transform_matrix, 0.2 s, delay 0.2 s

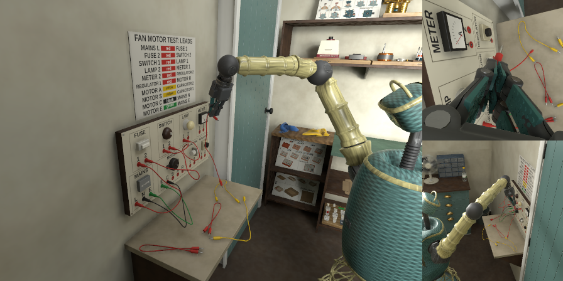R 788 -192 1227, 28 -30 -91, -66 63 -41, 2. Base. Camera 617 921 1500, 15 -93 -34, -99 -17 2
matrix: -0.695 -0.663 0.277 0.788 -0.718 0.629 -0.298 -0.192 0.023 -0.406 -0.914 1.227; gripper: 0.002
base: 0.000 0.000 0.000

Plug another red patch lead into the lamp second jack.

matrix: -0.687 -0.665 0.294 0.793 -0.726 0.618 -0.300 -0.189 0.018 -0.420 -0.907 1.228; gripper: 0.000
